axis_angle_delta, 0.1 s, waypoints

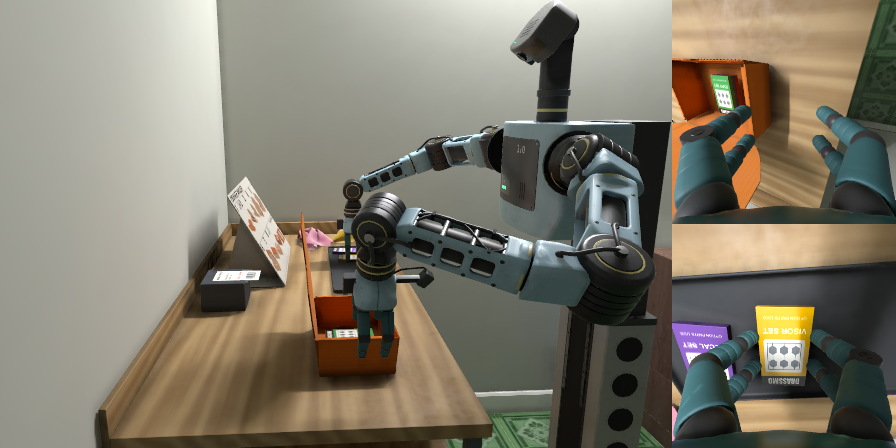R 436 -542 19, 0 0 -100, 4 100 0, 51, tips 19 -33 131, 19 35 131, -19 34 131, -19 -34 131. L 465 296 130, 1 -38 -93, -3 93 -38, 67, tips 19 41 131, 19 -42 131, -19 -42 131, -19 42 131. Base. Camera 547 1083 490, -3 -98 -22, -100 3 -1

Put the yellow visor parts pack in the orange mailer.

right position: 0.0 0.3 2.0; rotation: -0.13 -0.14 -0.98 0.5; gripper: 3.4; thumb: 0.0 1.5 -0.3; index: 0.0 -2.1 -0.5; middle: 0.0 -2.0 -0.5; ring: 0.0 2.2 -0.4
left position: 0.0 0.0 0.0; gripper: 6.7; thumb: 0.0 0.0 0.0; index: 0.0 0.0 0.0; middle: 0.0 0.0 0.0; ring: 0.0 0.1 0.0
base: 0.0 0.0 0.0
